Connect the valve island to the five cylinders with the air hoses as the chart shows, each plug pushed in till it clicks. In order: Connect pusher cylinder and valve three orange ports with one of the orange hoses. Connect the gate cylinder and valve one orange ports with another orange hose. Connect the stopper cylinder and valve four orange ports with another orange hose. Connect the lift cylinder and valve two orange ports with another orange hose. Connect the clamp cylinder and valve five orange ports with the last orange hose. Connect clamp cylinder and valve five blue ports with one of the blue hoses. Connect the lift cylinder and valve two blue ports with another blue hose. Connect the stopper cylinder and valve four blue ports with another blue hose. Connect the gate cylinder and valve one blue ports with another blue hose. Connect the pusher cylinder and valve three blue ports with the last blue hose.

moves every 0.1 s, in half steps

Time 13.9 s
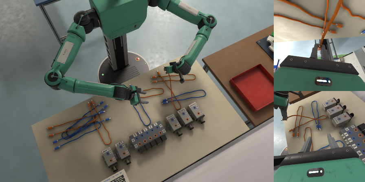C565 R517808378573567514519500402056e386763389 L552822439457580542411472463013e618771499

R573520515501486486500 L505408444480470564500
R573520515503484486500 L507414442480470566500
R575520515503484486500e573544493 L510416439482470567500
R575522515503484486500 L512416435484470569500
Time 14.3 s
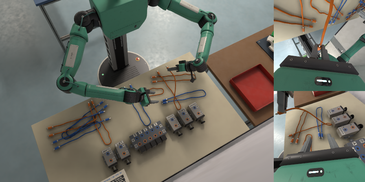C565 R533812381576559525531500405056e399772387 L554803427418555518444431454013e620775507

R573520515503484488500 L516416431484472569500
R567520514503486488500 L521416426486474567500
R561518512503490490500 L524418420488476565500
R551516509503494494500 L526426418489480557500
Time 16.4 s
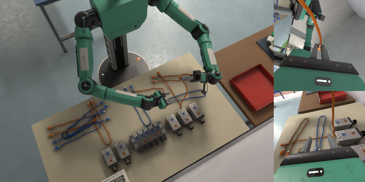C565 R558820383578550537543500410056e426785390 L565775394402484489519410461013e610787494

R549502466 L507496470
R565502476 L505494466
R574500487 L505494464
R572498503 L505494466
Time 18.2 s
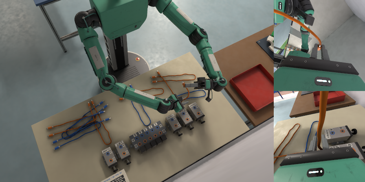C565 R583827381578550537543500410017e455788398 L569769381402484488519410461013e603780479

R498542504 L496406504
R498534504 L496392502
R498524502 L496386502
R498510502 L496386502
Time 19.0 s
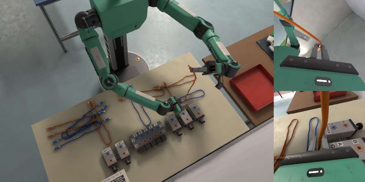C565 R584836381578550537543500410017e457791401 L569724381402484489519410461013e605760475

L496388502
L496390502
L496402502
L496424502
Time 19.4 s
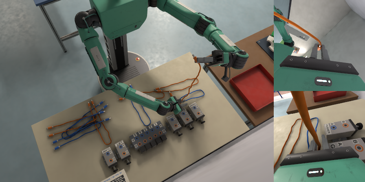C565 R583836381578550537543500410017e457791401 L569702381402483489520410462013e602747471

L496448504
L496472502
hold
hold
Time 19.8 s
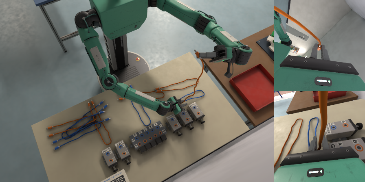C565 R583836381578550537543500410017e457791401 L568695381402483489520410462013e600742470

hold
hold
hold
L495498506
R496496502 L495496506
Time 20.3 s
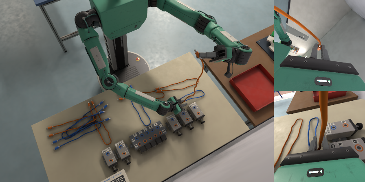C565 R583836381578550537543500410017e457791401 L568695381402483489520410462013e601742470

hold
hold
hold
hold
R498498502500500500511 L493488507
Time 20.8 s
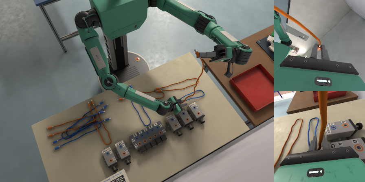C565 R583836381578550537543500410017e457791401 L568695381402483489520410462013e601742470

L491474513
L488454519
L484436525e498464504
R496496502 L481422530
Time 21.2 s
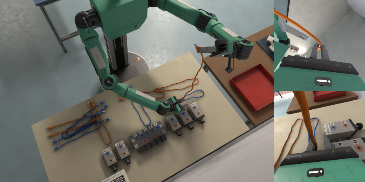C565 R583836381578550537543500410028e457791401 L567686384402483489520410462013e602738472

L481414534
L479408536
L479410534
L479416532
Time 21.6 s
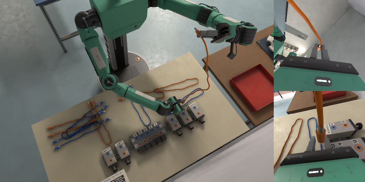C565 R583836381578550537543500410028e457791401 L563668391402483489520410462013e601728474

R494496501 L479424532
R478488496498500502500 L473438536
R456480494498502504500 L464456543
R430464499495504510500 L455474548
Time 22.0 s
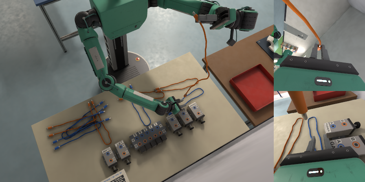C565 R579834380578552536542500409028e451790398 L558655398402483489520410462013e602723476

R407456511493504515500e403448447 L449490553
R395446522492504521500 L444498557
R390446536492504525500 L444498559498500498500
R389446546489504527500 L442498561
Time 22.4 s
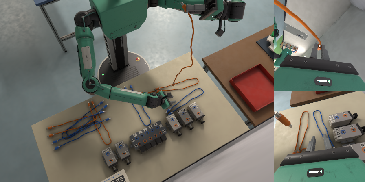C565 R559824384571564530539500408028e429776387 L547653410402483489520410462013e608727483

R389450550489504527500 L440500561500500500500
R391452552491504527500 L440506563
R391456554491506529500 L440512563
R390458556491506529500 L442530563e525520534
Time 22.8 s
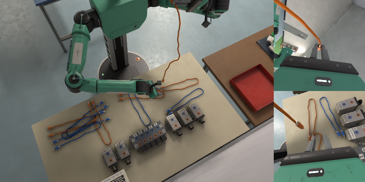C565 R536814394558579521535500406028e411757383 L535655422402483489520410462013e613730489

R388460558491504527500 L442548563e527530537
R386464558494504526500 L446568561e525544532
R386470558494504524500 L450584558
R391478552494502520500 L471598558
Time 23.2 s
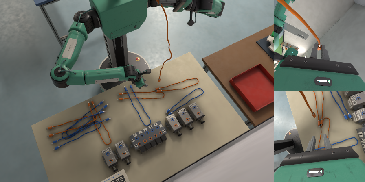C565 R512807406544589514531500405028e396744385 L523669435402483488520410462013e619738498

R401484545497502516500 L497610558
R424490535499502510500e448484517 L535618551498502498500
R447494525499500508500 L570628543497506494500
R473496514 L599636539494512483500
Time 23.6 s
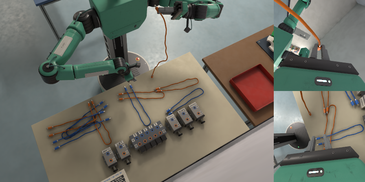C565 R495805413537592511529500404028e384741389 L529694445402485489518409463013e626756514

L615642541488520473500
L627642542482528460500
L634644547478536452500
L638640547475540445500
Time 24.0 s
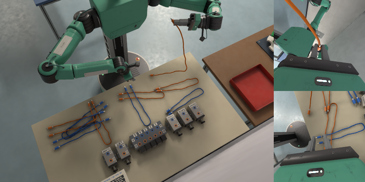C565 R494805413536593511530500405028e383740389 L555724454401510507489404473013e628764529

L634630545475540443500
L605596536482534454500
L572562525487524467500
L553544517488518473500
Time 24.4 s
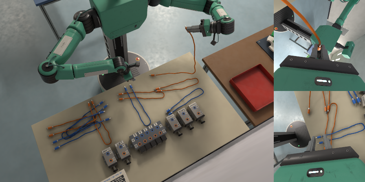C565 R494805413536593511530500405028e383740389 L577746461413542525455411492013e628764531

L547540514490516475500e505466507
L545540514490516477500e510424525
Re502498500 L547538516490516477500e509398535
Re502496500 L548538519490516477500e503400530
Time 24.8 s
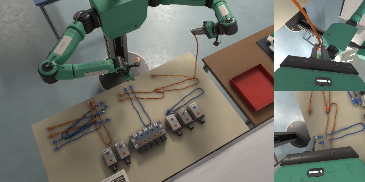C565 R494805413536593511530500405028e384740389 L587755464424557531441419505013e629751536

L551540517488516477500e498420524
L549536515488514477500e497442516
L543534512492514479500e495458508
R498500502 L531524511494512483500e498478504
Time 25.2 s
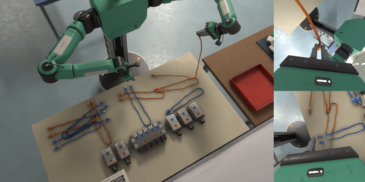C565 R494805413536593511530500405028e384740389 L597763467438571534430430517013e629738541

L516510505e498488496
Le500498498
L498498502500500498500
L496498502
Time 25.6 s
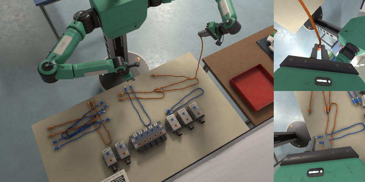C565 R494805413536593511530500405028e384739389 L600764468442574535428434520013e629737541

hold
hold
hold
L498498500
R498500502
